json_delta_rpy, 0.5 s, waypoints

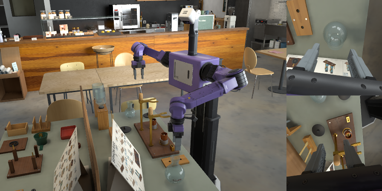R 343 -236 383, 2 7 -100, -94 34 0, 42. L 514 432 229, -1 0 -100, 49 87 -1, 66. Base. Camera 1216 1296 917, -48 -80 -36, -86 52 -2

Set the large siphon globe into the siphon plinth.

{"right": {"position": {"x": 11.2, "y": -156.9, "z": 3.1}, "rotation": {"roll": 3.7, "pitch": -1.0, "yaw": -35.7}}, "left": {"position": {"x": 8.8, "y": -0.1, "z": -7.9}, "rotation": {"roll": 0.1, "pitch": -0.4, "yaw": 0.1}}, "base": {"forward": -0.1, "left": 0.0, "turn_left": 0.0}}
